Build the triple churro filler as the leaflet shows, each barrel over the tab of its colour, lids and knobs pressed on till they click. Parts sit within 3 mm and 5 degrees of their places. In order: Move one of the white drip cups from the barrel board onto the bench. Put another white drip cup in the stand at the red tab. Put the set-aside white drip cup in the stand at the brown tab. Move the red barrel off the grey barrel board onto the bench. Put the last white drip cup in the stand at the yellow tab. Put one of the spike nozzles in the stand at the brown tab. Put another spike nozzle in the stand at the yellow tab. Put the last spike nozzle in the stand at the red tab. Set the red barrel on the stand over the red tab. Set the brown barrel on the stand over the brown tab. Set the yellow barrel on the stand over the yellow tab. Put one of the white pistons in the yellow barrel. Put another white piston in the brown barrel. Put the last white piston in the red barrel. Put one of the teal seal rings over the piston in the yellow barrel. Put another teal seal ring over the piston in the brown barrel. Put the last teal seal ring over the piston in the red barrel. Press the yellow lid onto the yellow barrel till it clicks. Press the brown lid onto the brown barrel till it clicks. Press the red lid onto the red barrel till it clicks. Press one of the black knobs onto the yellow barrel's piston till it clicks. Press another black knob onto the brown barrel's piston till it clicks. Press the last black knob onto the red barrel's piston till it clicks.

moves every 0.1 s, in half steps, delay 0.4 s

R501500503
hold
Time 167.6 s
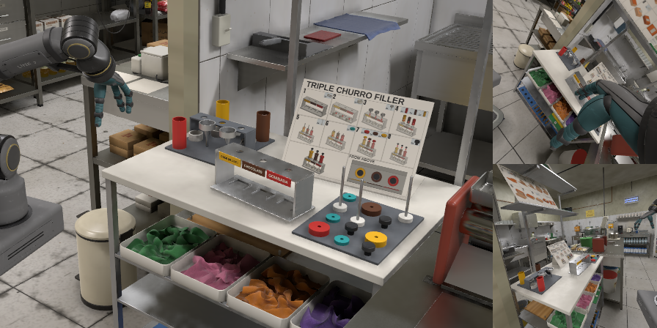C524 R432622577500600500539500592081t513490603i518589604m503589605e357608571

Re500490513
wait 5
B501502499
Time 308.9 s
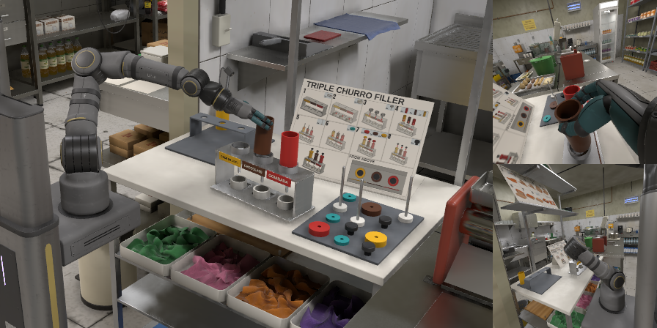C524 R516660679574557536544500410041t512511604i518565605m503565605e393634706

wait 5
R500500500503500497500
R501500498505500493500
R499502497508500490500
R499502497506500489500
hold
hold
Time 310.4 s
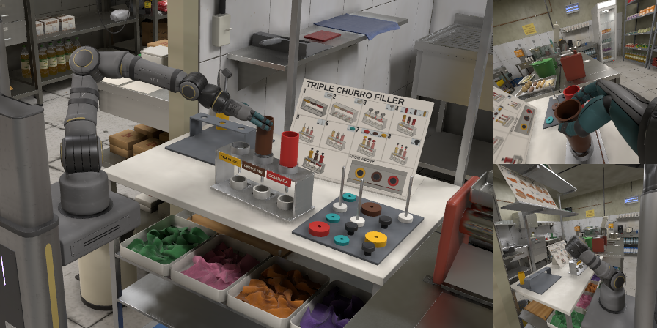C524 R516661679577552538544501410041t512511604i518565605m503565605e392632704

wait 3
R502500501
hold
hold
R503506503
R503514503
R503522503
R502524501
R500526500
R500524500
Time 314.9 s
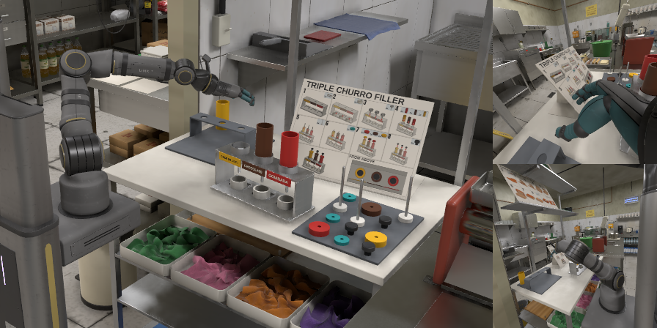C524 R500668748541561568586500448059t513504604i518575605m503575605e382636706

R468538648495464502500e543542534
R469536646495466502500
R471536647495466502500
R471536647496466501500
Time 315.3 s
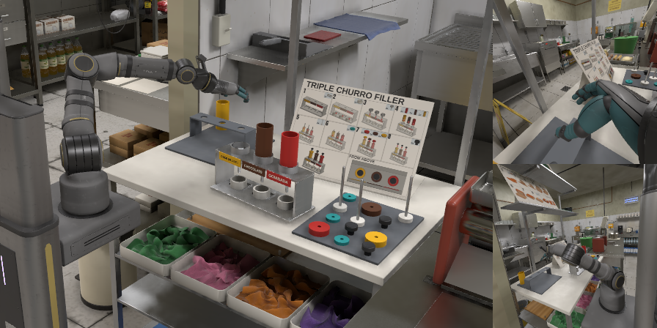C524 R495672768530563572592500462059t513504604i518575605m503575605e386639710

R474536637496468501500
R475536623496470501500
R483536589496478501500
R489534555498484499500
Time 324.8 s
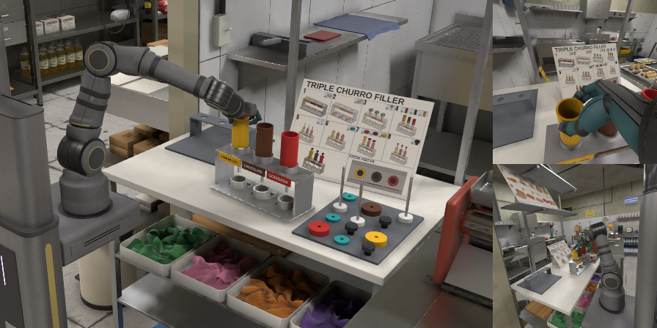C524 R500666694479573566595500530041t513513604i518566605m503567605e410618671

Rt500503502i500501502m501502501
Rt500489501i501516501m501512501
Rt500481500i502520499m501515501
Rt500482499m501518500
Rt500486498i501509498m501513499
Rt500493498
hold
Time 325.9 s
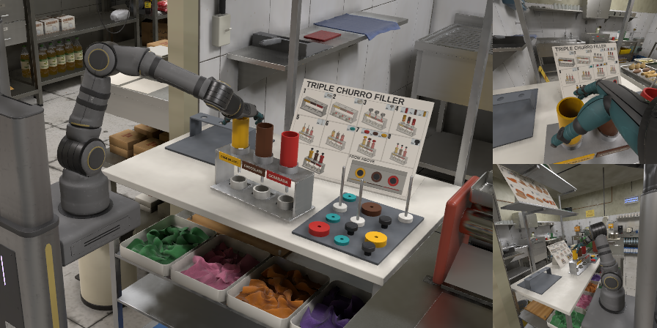C524 R500666694479573565595501530081t513491604i520587605m505589606e410618671

R500434500t500506501i500497500m500497499
R500436500t500512501i500492500m500491499
R500448500t500515501i500489500m500488500
R502468501t500512500m500487500
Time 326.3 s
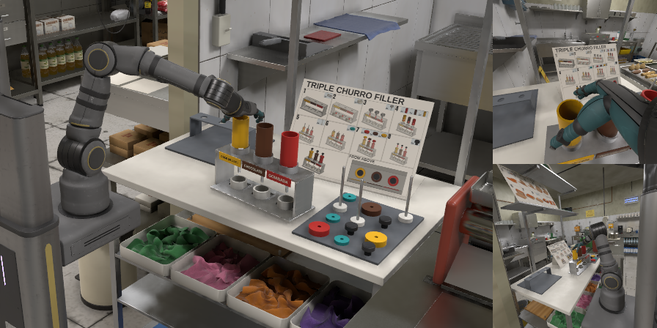C524 R500664695479573565595501530081t513490603i520587605m505590606e410618670

R502482501t500511500i500491500m500487501
Rt500513500i500489500m500488500
Rt500513500i500489500m500488500
Rt500511500i500490500m500488500
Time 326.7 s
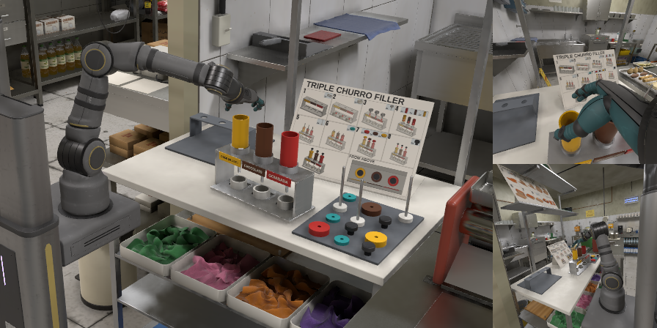C524 R500655694479573565595501530063t513503605i520577606m505580605e409617669

Rt500510500i500488500m500488500
Rt500502499i500497499m500499499
Rt501509497i500494498m500496498
Rt500501500i500498500m500499500
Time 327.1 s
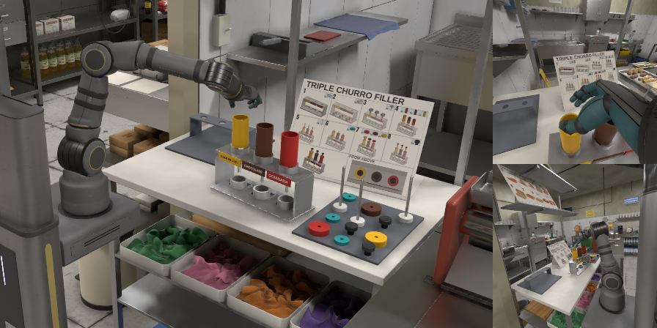C524 R500654694479573565595501530035t513517605i520565606m505564605e409617669

Rt500505499i500495500m500495500
Rt501509498i499494499m500494499
Rt500499500i500499500m500499500 B500498500
Rt500499500i500499500m500499500 B499492500
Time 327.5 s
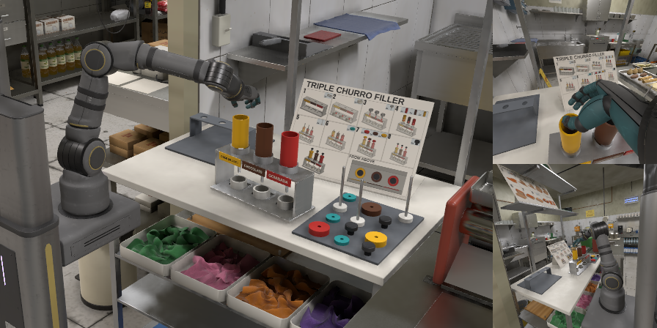C524 R500654694479573565595501530019t513525603i520556604m505557604e409617669

Rt500505499i500497499m500497499 B499483500
Rt500499500i500501500m500500501 B498473500
Rt500505499i500498500m500497500 B497465500
Rt499494502i501503501m500502501 B496457500
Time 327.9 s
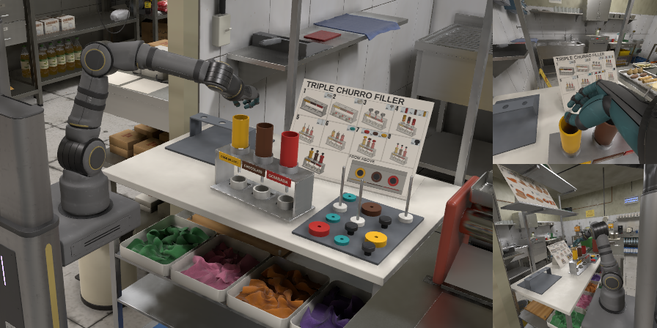C524 R500654694479573565595500530011t513529603i519552605m505553604e409617669

B496450500
Rm500503501 B495443500
B495437500
B495432500
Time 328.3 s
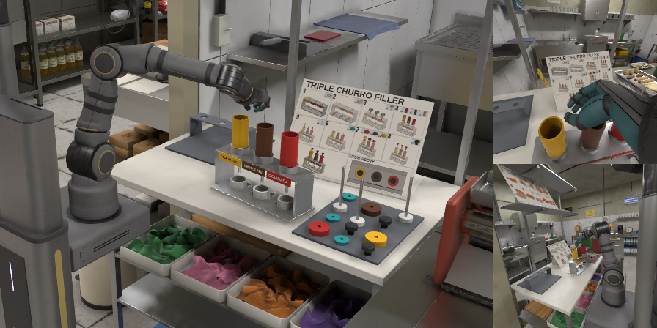C524 R509654687479573565595500530008t513531603i520551605m505551605e416617663

B494429500
B494427500
R500500500 B494425500
B494424500
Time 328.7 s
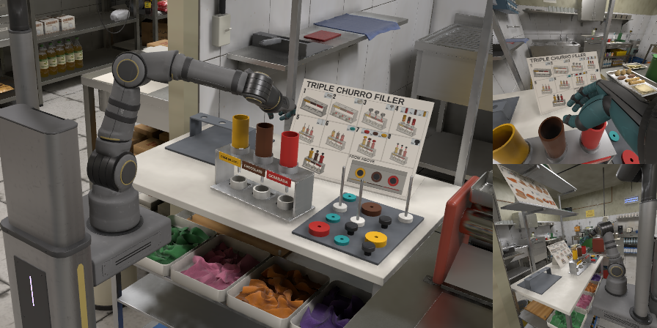C524 R524654673479573565595500530015t512526604i520553605m505554605e433617648

B494425500
B494427500
B494430500
B494434500
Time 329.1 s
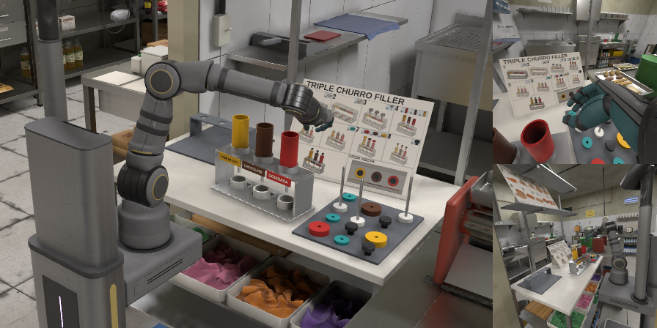C524 R549654652479573565595500530016t512525604i520554605m505554605e455617629

B495439500
B496445500
B496452500
B497459500
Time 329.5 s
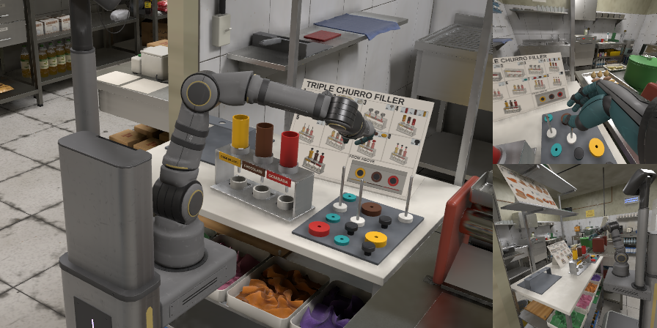C524 R572654632479573566595501530016t512525604i520554605m505554605e478617609

B497468500
B498476500
B499485500
hold
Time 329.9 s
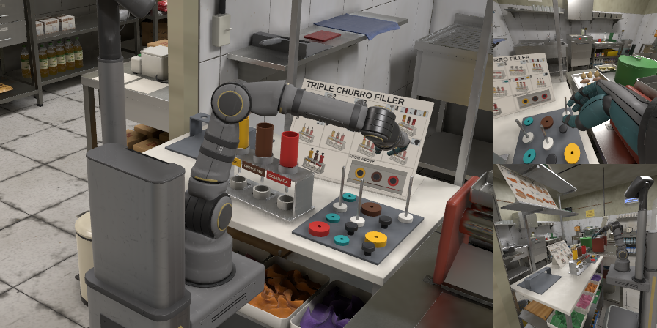C524 R588654618479573566595501530016t512525604i520554605m505554605e495617594

hold
hold
hold
hold
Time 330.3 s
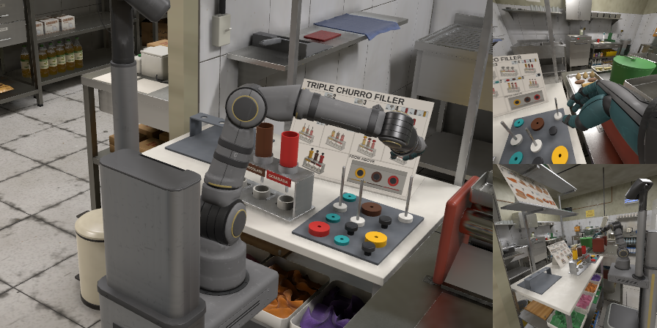C524 R595654612479573566595501530016t512525604i520554605m505554605e503617587

R495506515494500498500
R485512535487498495500
R472524566475498493500
R459538596463496491500
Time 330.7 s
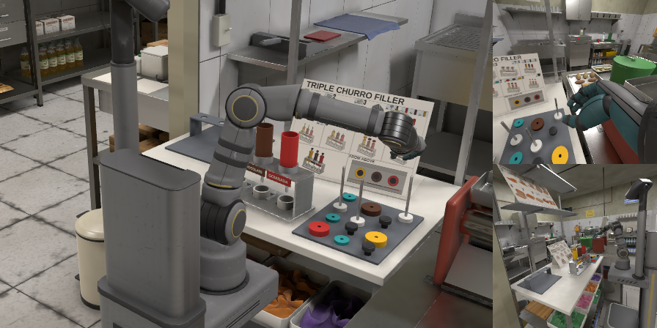C524 R595654613479573565595501530016t512525604i520554605m505554605e504617587

R451544618456496486500
R446546632453494483500
R444546639450494480500
R443546641450494480500
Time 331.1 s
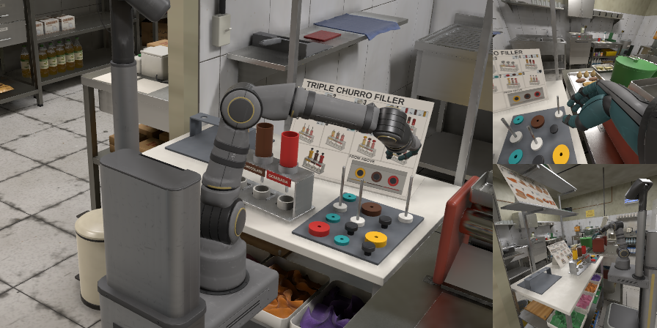C524 R592656618480578560595501530016t512525604i520554605m505554605e500616584

R441550640450494480500
R442552639450494480500
R445552631454494481500
R452550617457496483500
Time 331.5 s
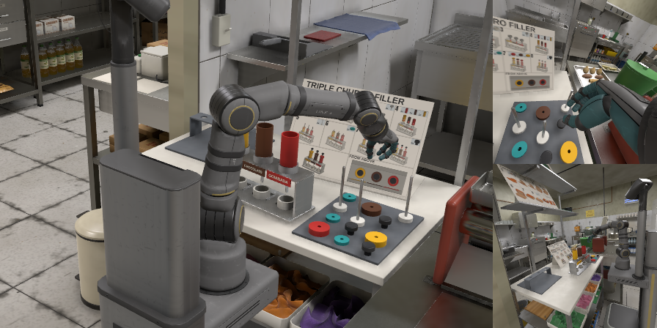C524 R584664636485591538595502532016t512525604i520554605m505554605e496615575

R465546585467496486500
R477542553478498490500
R489530526487498495500
R496516511
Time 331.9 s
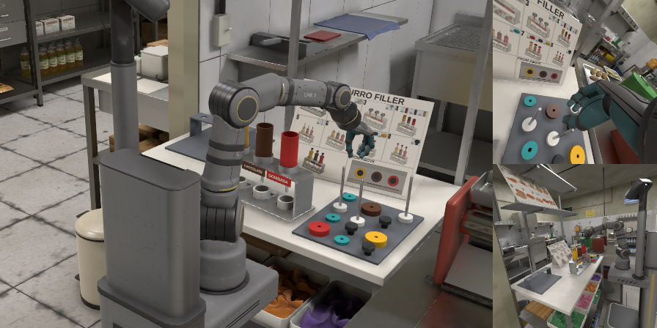C524 R575672656494599513594501535016t512525604i520554605m505554605e496616585

hold
hold
hold
hold
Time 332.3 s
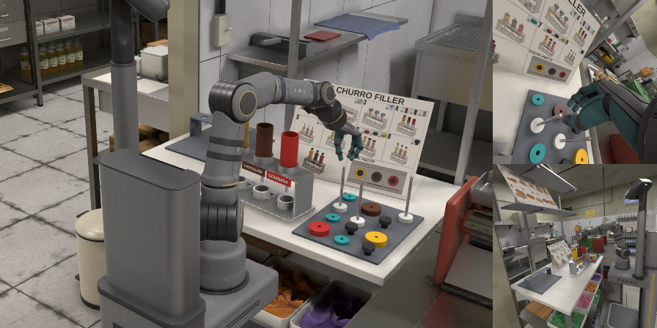C524 R572678664499600501593501536016t512525604i520554605m505554605e495618596

hold
R501510498
R501522498
R501538498
R501548498t500503500i500498500m500497500
R501548498t500505500i500496500m500495500
R500538500t500505500i500496500m500494500
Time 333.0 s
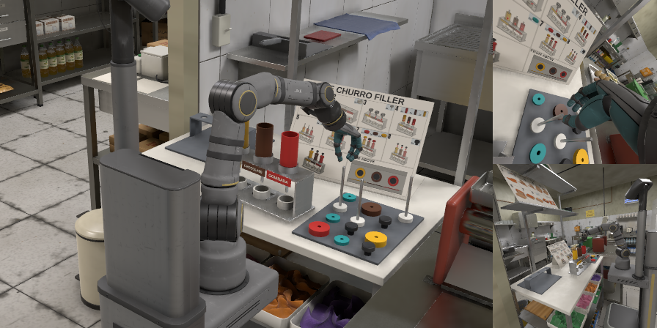C524 R572679665499600500593501536016t512525604i520554605m505554605e495618597

R500524500t500505500i500496500m500494500
Rt500505500i500496500m500494500
Rt500505500i500495500m500494500
Ri500495500
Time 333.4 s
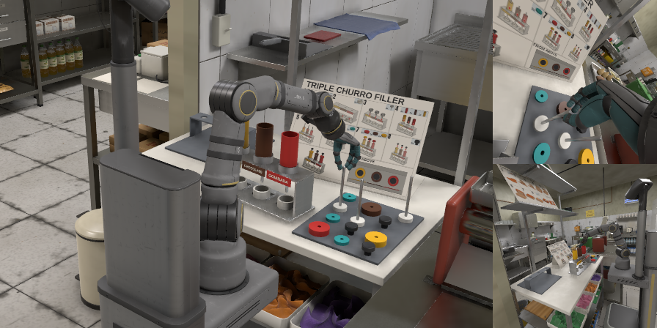C524 R571686664499600500593501536010t513528605i520551605m505550606e495618598

Rt500503499i499499500m500498499
Rt500504498i499500499
hold
Ri499499499
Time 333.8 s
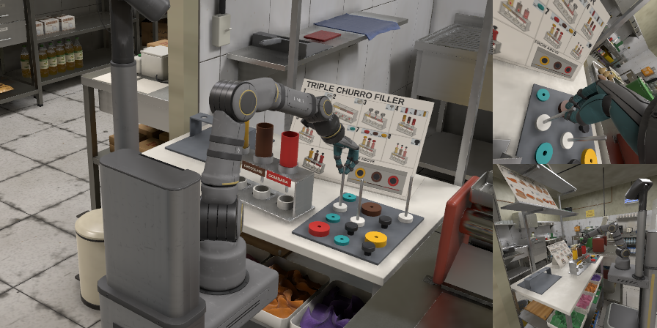C524 R571688664499600500593501536001t513532605i521547606m505544606e495619599

hold
hold
R500482500
R500460500500498500500
R497420501500492500500
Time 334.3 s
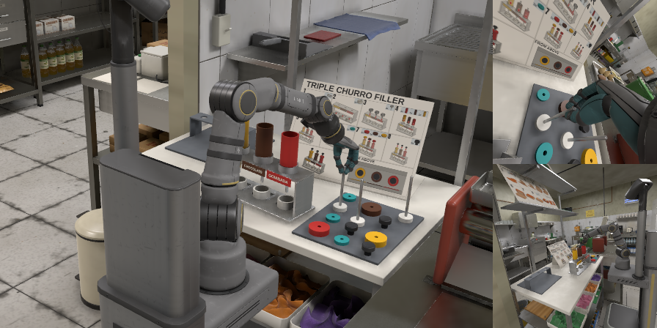C524 R571688664499600500593501536000t513533604i520548605m505544606e495619599

R492386504500486500500
R485360507500482500500
R473348511500478500500
R460348517500476500500
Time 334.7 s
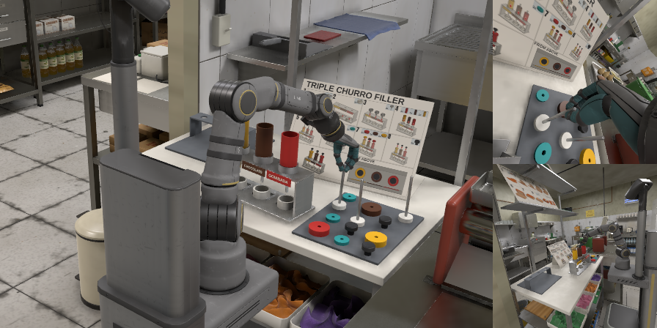C524 R571685664499600500593501537000t513533604i520548605m505544606e495618598

R445350523500474500500
R432358529500472500500
R418368534500470500500
R402380541500468500500
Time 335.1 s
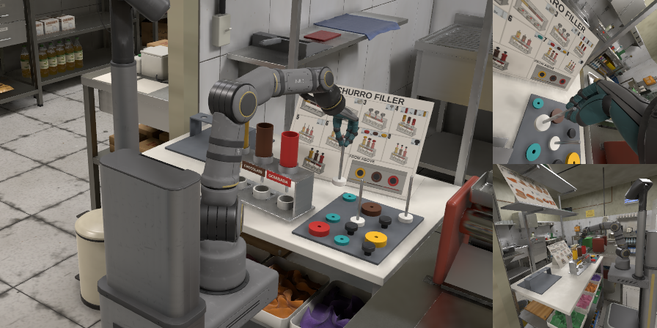C524 R569665666499600500589501545000t513533604i520548605m505544606e495617593

R392392546499466502500
R382406551499466502500
R374418555499466502500
R367432557502468501500
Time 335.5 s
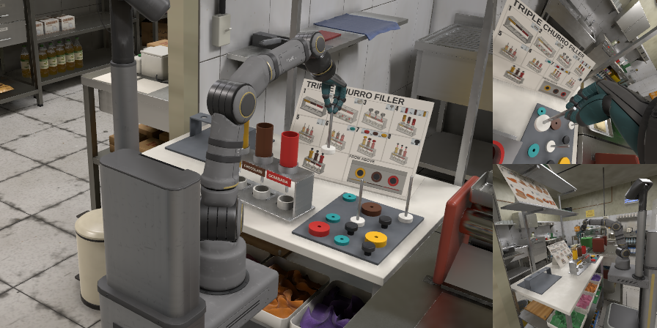C524 R558644670500600500582500558000t513533604i520548605m505544606e495616591

R362442559502468501500
R359454560502468501500
R357464561499468502500
R359478560499470502500
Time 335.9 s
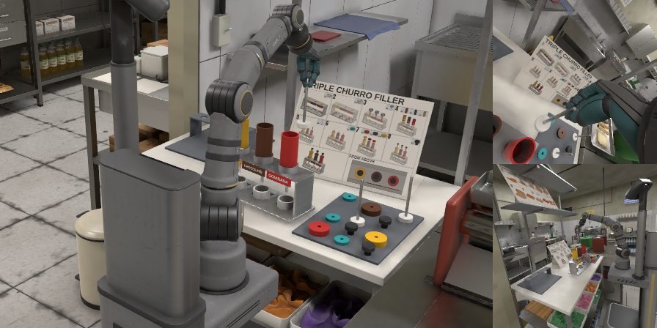C524 R543631677500600500572500570000t512533604i520548605m505544606e493617594

R367490557499472502500
R392512546500474500500
R420530533500478500500
R450540520502484501500
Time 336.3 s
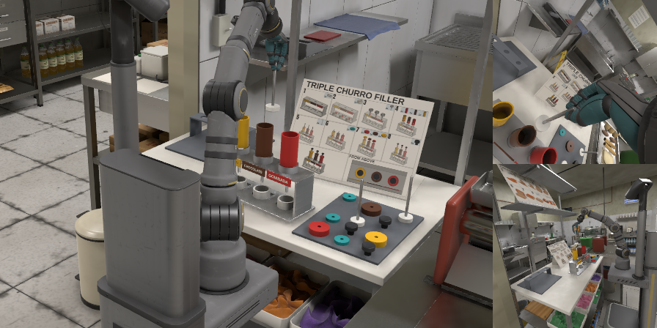C524 R519622687500600500558500582000t512533604i520548605m505544606e491619599

R473540511501490503500
R488532504501494503500
R497524501500496500500
hold
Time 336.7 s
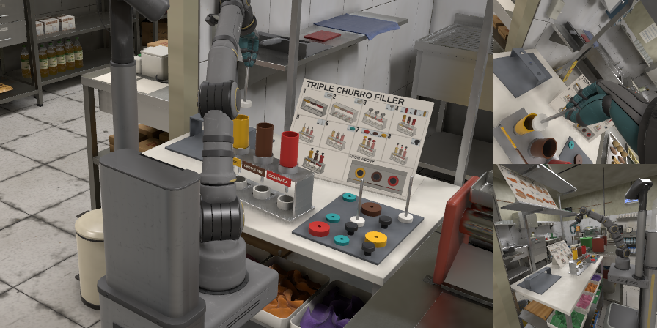C524 R502624694500600500547500588000t512533604i520548605m505544606e487621604

R503506499500498500500
hold
hold
hold
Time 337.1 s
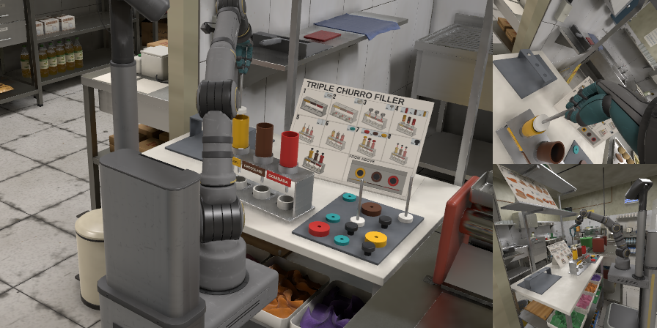C524 R500629695499600500543500590000t512533604i520548605m505544606e487619601

hold
hold
hold
hold
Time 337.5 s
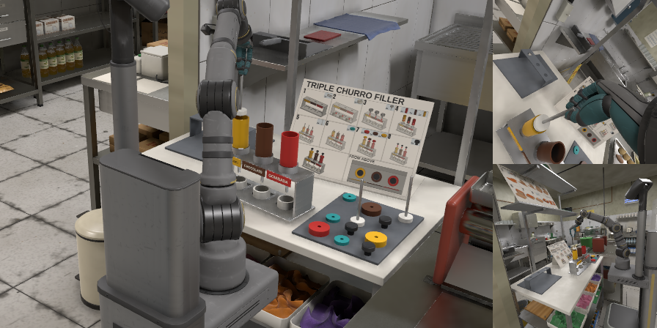C524 R500630694499600500543500590000t512533604i520548605m505544606e487619600

hold
hold
R504498499
hold
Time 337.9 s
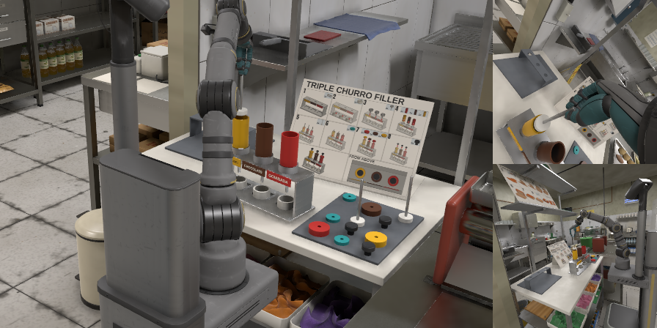C524 R500630694499600500543500590000t512533604i520548605m505544606e487619600

hold
hold
R504510499
R504524501
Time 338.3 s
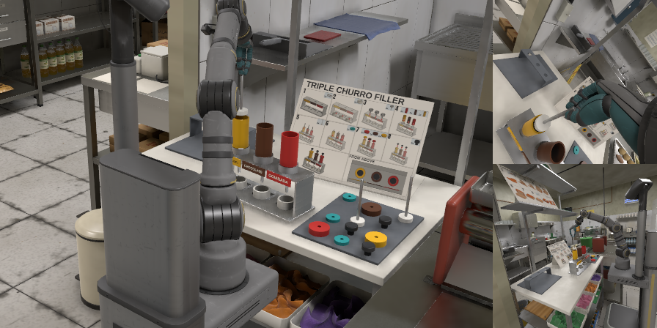C524 R500630694499600500543500590000t512533604i520548605m505544606e487619600

R504538501
R503550499
R503576499
R501600498
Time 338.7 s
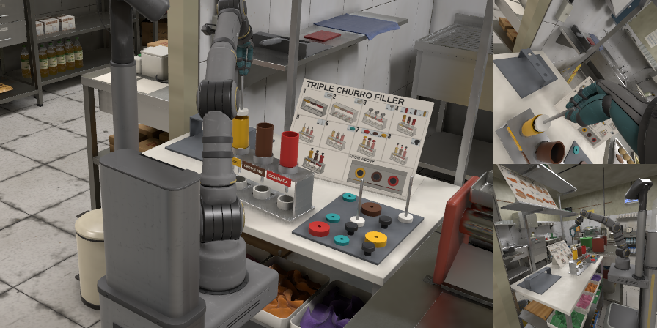C524 R500630695499600500543500590000t512533604i520548605m505544606e487619600

R499614497
R499610496
R499588496
R501562496
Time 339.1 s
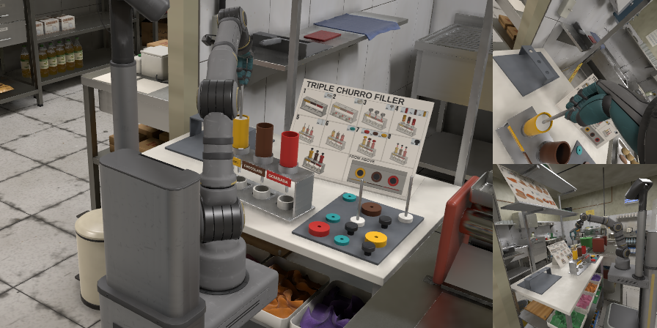C524 R500639695499600500543500590000t512533604i520548605m505544606e487618597

R501534498
hold
hold
hold
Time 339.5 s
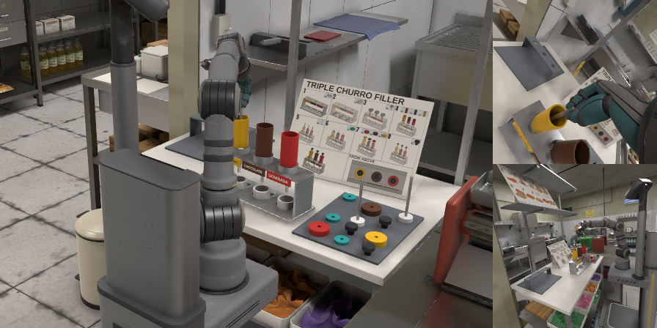C524 R500654694499600500543500590000t512533604i520548605m505544606e488616592

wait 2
R502502501t500502500
R502504501t500501500i500499500
Rt500499500i500501500m500501500
Ri500502500m500502500
Rt500498500i500502500m500503500
R503498499t500497500i500503500m500504500
